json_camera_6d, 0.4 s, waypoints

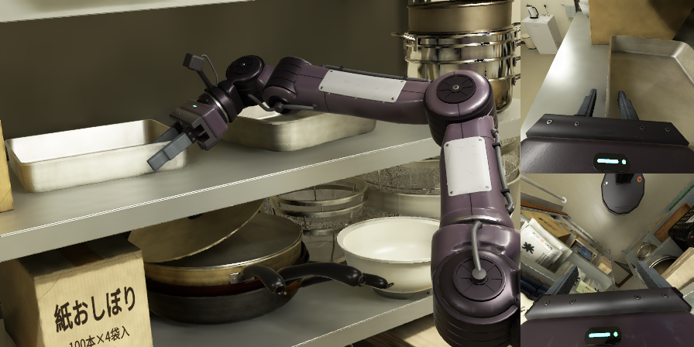R 771 73 1095, 7 97 25, -97 1 24, 110. L -173 -24 1195, -75 63 -22, -42 -20 88, 39. Camera 1793, -7 -97 -25
{"right": {"position": [0.771, 0.073, 1.095], "rotation": [-0.230, 0.259, -0.938, -0.971, 0.008, 0.240], "gripper": 0.110}, "left": {"position": [-0.173, -0.024, 1.195], "rotation": [-0.509, -0.754, -0.415, -0.422, -0.201, 0.884], "gripper": 0.039}}

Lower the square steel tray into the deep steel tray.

{"right": {"position": [0.772, 0.073, 1.095], "rotation": [-0.230, 0.260, -0.938, -0.971, 0.007, 0.240], "gripper": 0.110}, "left": {"position": [-0.173, -0.023, 1.195], "rotation": [-0.509, -0.754, -0.415, -0.422, -0.201, 0.884], "gripper": 0.000}}
